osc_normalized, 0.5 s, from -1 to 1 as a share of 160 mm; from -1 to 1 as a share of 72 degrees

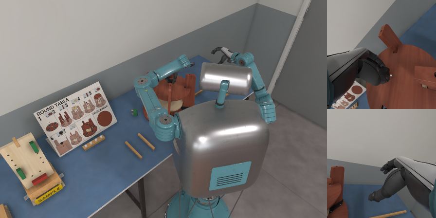R 619 -200 379, 43 51 -74, 88 -5 47, 81, tips 15 -2 124, 21 95 126, 4 94 125. L 602 87 260, -2 1 -100, -87 -49 1, 25, tips 16 -26 124, 21 -66 125, 4 -66 125. Base. Camera -607 409 1216, 70 -16 -70, -21 -98 2

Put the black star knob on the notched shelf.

[0.000, 0.000, 0.000, 0.000, 0.000, 0.000, -0.69, 0.000, 0.000, 0.000, 0.000, 0.000, 0.000, 0.000, 0.000, 0.000, 0.005, 0.001, -0.076, 0.000, 0.000, 0.000, 0.79, 0.000, 0.000, 0.000, 0.000, 0.000, 0.000, 0.000, 0.000, 0.000, 0.000, 0.000, 0.000]
